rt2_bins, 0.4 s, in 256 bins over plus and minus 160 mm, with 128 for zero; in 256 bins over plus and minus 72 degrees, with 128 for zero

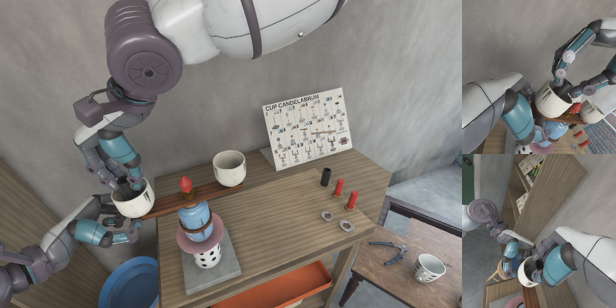R 746 161 395, 0 2 -100, 82 57 1, 21, tips 21 37 153, 34 77 155, 9 79 155. L 748 165 291, -25 -90 -37, -96 27 -1, 19, tips 24 -30 134, 25 -85 136, 9 -55 78. Camera 374 142 652, 69 -41 -59, -57 -81 -10

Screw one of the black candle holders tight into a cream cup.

0 128 128 128 128 129 68 243 129 128 128 128 128 128 128 128 128 128 128 128 128 128 128 245 128 128 128 128 128 128 128 128 128
